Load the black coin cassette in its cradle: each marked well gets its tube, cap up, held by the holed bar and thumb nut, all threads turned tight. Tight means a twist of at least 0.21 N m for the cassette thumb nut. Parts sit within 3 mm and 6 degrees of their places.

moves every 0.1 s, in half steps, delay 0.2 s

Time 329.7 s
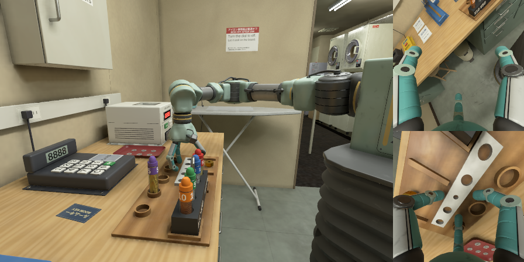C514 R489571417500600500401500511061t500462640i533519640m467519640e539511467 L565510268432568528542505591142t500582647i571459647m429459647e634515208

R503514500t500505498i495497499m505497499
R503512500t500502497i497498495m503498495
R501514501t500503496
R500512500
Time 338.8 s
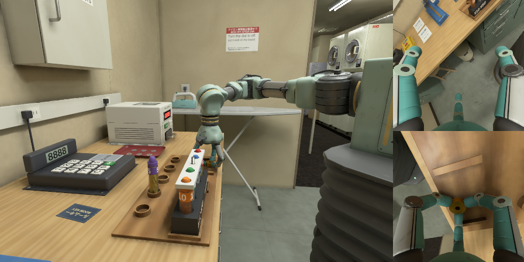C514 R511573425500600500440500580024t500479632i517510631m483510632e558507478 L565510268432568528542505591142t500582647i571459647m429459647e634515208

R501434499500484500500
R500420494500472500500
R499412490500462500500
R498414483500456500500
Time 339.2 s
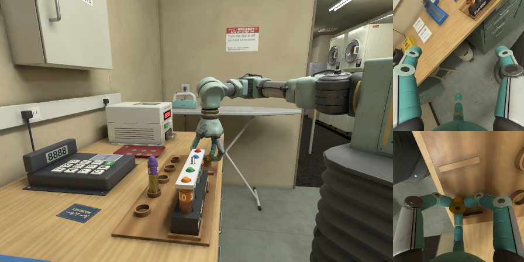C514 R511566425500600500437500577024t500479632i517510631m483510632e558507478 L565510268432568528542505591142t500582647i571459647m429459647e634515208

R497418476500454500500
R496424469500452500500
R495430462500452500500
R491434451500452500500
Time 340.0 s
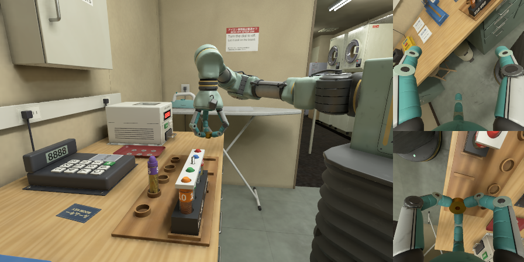C514 R509543415500600500407500537024t500479632i517510631m483510632e547506472 L565510268432568528542505591142t500582647i571459647m429459647e634515208

R476478381500452500500
R475486374500452500500e408476402
R472492368500452500500e413472396
R471496367500452500500e420470392
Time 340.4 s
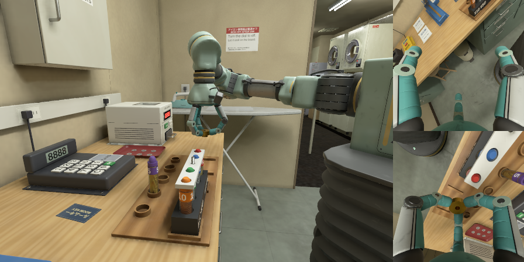C514 R505539398500600500401500512024t500479632i517509632m483510632e532504461 L565510268432568528542505591142t500582647i571459647m429459647e634515208

R472496368500454500500
R477500383499458501500
R480502401499464501500
R489508434499476501500
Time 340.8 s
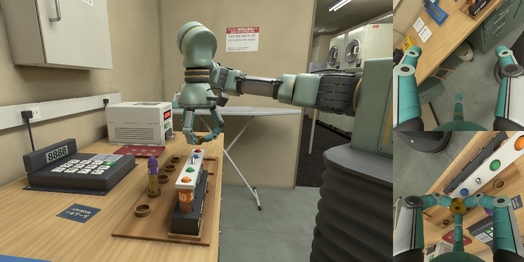C514 R500538377501600500401501486024t500479632i517509632m483510632e519500444 L565510268432568528542505591142t500582647i571459647m429459647e634515208

R495510464
R499508487
Ri494494496m507493495
hold
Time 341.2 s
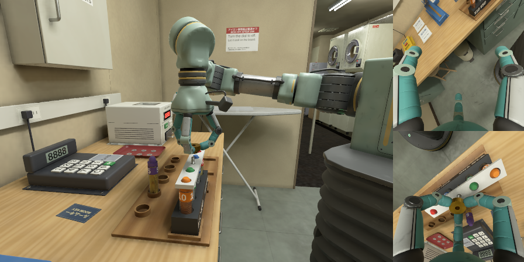C514 R498540366500600500404501473024t500479632i517509632m483510632e513499432 L565510268432568528542505591142t500582647i571459647m429459647e634515208

hold
hold
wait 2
R501498504
hold
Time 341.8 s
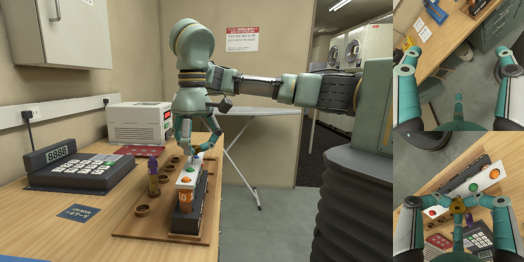C514 R498540366500600500404500473024t500478632i517509632m483509632e513499432 L565510268432568528542505591142t500582647i571459647m429459647e634515208

hold
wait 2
R500500500
R499504499
R499508499
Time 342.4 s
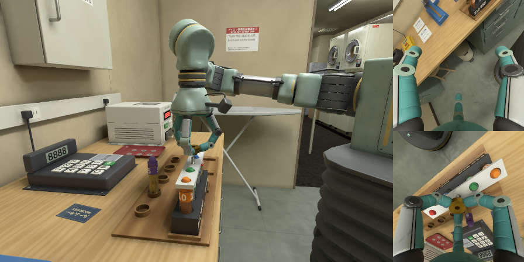C514 R498540366500600500404500473024t500478632i517509632m483509632e513499433 L565510268432568528542505591142t500582647i571459647m429459647e634515208

R500512500
R503514500
R503516500
R503516500
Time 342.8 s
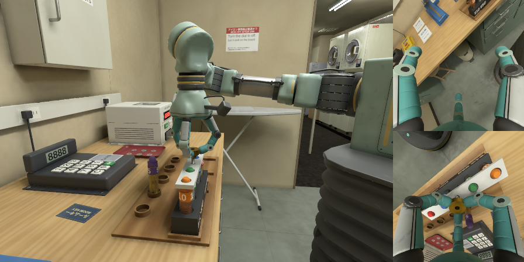C514 R497542366500600500404500473024t500478632i517509632m483509632e513500432 L565510268432568528542505591142t500582647i571459647m429459647e634515208

R501512501500502500500
R501508501500512500500
R501502501500524500500t500507496i495495497m506493495
R501500501500548500500
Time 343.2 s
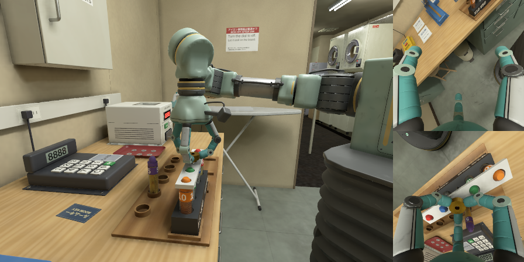C514 R497545366500600500404500473024t500478632i517509632m483509632e513502433 L565510268432568528542505591142t500582647i571459647m429459647e634515208

R503500503500570500500
R503500503500600500500
R503500503500624500500e495528491
R503500503500640500500
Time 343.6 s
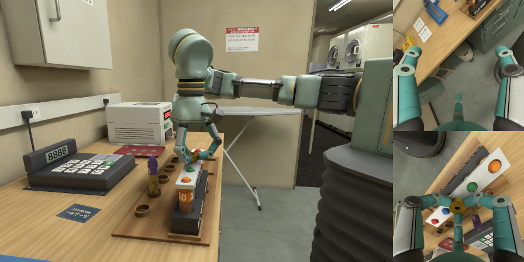C514 R497545366500600500400500499024t500478632i517508632m483509632e513503433 L566510268432568528542505591142t500582647i571459647m429459647e634515208

R503500503500646500500
R504500502500648500500e499516496
R504500502500648500500
R504500502500650500500e499500499 Le501502499
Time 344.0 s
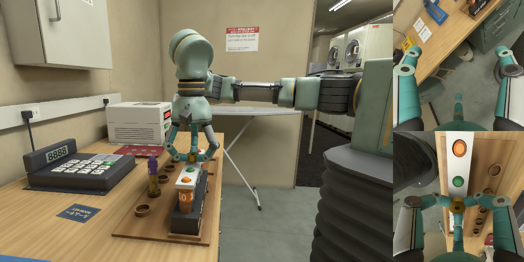C514 R497545367500600500425500566024t500478632i517508632m483509631e512507432 L566510268432568528542505591142t500582647i571459647m429459647e634515208

R504500502500650500500e500500500
R504500502500650500500
R504500499500648500500e497502497
R504500499500648500500e499500496 Le503498500
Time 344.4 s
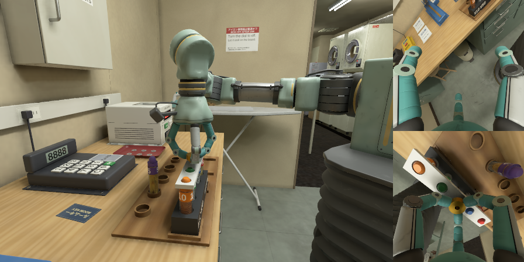C514 R498545367500600500497500600024t500478632i517508632m483509631e512508432 L566510268432568528542505591142t500582647i571459647m429459647e634515208

R504500499500648500500m506492495
R504500499500650500500e496500496
R503500497500650500500e497500494 Le500500500
R501500499500650500500 Le493506501
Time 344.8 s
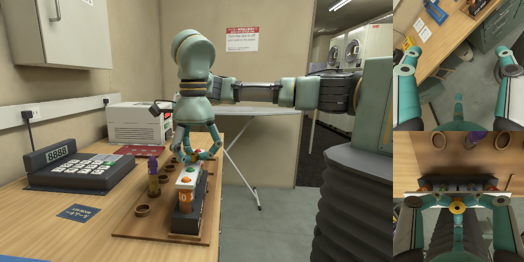C514 R498545367500600500570500571024t500478632i517508632m483509631e512508432 L566510268432568528542505591142t500582647i571459647m429459647e635515208

R501500499500648500500e497500494 Le493506501
R501500499500648500500e499500496
R501500499500648500500
R500500500500650500500e496500496
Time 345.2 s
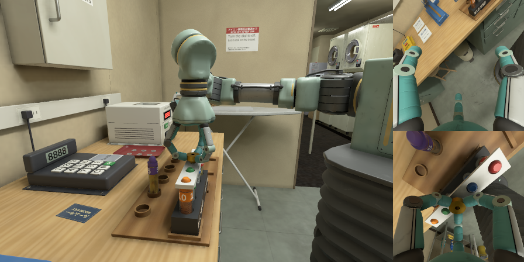C514 R498545366500600500600500498024t500478632i517508632m483509631e512508432 L566510268432568528542505591142t500582647i571459647m429459647e634515208

R499500499500650500500e497500494 Le500500500
R499500499500650500500e497496494
R500500500500648500500e499498496
R499500501500648500500e500500500
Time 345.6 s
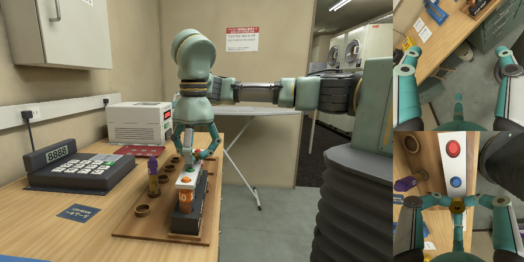C514 R498545366500600500568500426024t500478632i517508632m483509631e512508431 L566510268432568528542505591142t500582647i571459647m429459647e634515208

R499500501499648499500
R499500501500650500500
R500500503500646500500
R500500503500632500500
